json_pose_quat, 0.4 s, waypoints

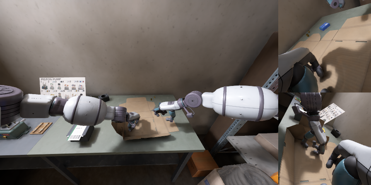R 670 -165 113, 6 12 -99, 46 88 13, 27, tips 24 25 133, 24 92 136, 9 54 93. L 689 37 1, 1 0 -100, -87 50 0, 19, tips 24 -30 133, 25 -86 134, 8 -54 93. Base. Head 0 33. Camera 211 0 624, 84 0 -54, 0 -100 0
{"right": {"position": [0.670, -0.165, 0.113], "rotation": [0.018, 0.239, 0.969, 0.064], "gripper": 0.027, "thumb": [0.024, 0.025, 0.133], "index": [0.024, 0.092, 0.136], "middle": [0.009, 0.054, 0.093]}, "left": {"position": [0.689, 0.037, 0.001], "rotation": [0.003, -0.501, 0.865, -0.001], "gripper": 0.019, "thumb": [0.024, -0.030, 0.133], "index": [0.025, -0.086, 0.134], "middle": [0.008, -0.054, 0.093]}, "base": [0.000, 0.000, 0.000], "head": [-0.001, 0.575]}

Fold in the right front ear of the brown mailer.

{"right": {"position": [0.628, -0.169, 0.095], "rotation": [0.022, 0.367, 0.928, 0.064], "gripper": 0.011, "thumb": [0.025, 0.039, 0.132], "index": [0.026, 0.077, 0.131], "middle": [0.009, 0.054, 0.089]}, "left": {"position": [0.688, 0.039, -0.008], "rotation": [0.001, -0.501, 0.865, 0.004], "gripper": 0.009, "thumb": [0.025, -0.037, 0.131], "index": [0.026, -0.080, 0.133], "middle": [0.009, -0.054, 0.086]}}
